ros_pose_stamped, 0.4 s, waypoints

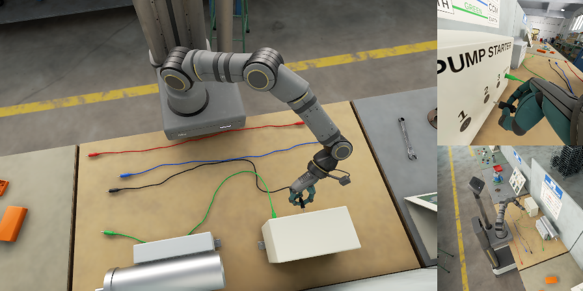R 490 291 59, 59 -3 -80, -5 -100 1, 4, tips 15 26 91, 16 45 93, 5 38 52. Base. Camera 617 31 918, -41 5 -91, 19 98 -3
pose: {position: {x: 0.4896, y: 0.2906, z: 0.0589}, orientation: {x: 0.949, y: -0.021, z: 0.313, w: 0.010}}
gripper: {position: 0.0036}
thumb: {thumb_x: 0.0149, thumb_y: 0.0255, thumb_z: 0.0909}
index: {index_x: 0.0155, index_y: 0.0450, index_z: 0.0929}
middle: {middle_x: 0.0055, middle_y: 0.0384, middle_z: 0.0522}
base: {forward: 0.0000, left: 0.0000, turn_left: 0.000}

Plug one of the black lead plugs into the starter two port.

pose: {position: {x: 0.4987, y: 0.2910, z: 0.0600}, orientation: {x: 0.943, y: -0.029, z: 0.332, w: 0.013}}
gripper: {position: 0.0000}
thumb: {thumb_x: 0.0150, thumb_y: 0.0339, thumb_z: 0.0860}
index: {index_x: 0.0185, index_y: 0.0321, index_z: 0.0839}
middle: {middle_x: 0.0055, middle_y: 0.0382, middle_z: 0.0518}
